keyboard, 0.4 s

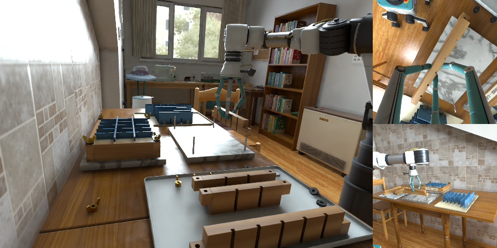R 172 177 818, 1 100 1, -97 1 -26, 25, tips 0 -16 200, 17 11 199, -16 11 199. Base. Camera 288, 1 26 97, 100 -5 0

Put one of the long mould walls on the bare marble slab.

> f11 x15
